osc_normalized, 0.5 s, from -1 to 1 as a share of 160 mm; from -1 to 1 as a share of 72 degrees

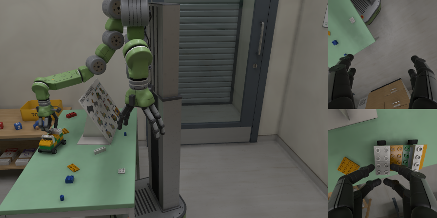R 505 -128 808, -1 2 -100, 54 84 1, 34, tips 18 -24 146, 18 25 146, -18 10 142, -18 -10 142. L 179 555 1081, 0 0 -100, -65 76 0, 126, tips 18 74 147, 18 -74 147, -18 -74 147, -18 74 147. Base. Camera 405 1348 1507, -34 -85 -40, -93 37 0

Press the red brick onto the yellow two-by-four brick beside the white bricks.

[0.013, -0.215, 0.195, -0.016, -0.027, -0.013, 0.03, 0.000, -0.070, 0.005, 0.000, 0.072, 0.001, 0.000, 0.136, 0.019, 0.000, -0.132, 0.019, 0.000, 0.000, 0.000, 0.000, 0.000, 0.000, -1.00, 0.000, 0.000, 0.000, 0.000, 0.000, 0.000, 0.000, 0.000, 0.000, 0.000, 0.000, 0.000, 0.000, 0.000, 0.000]
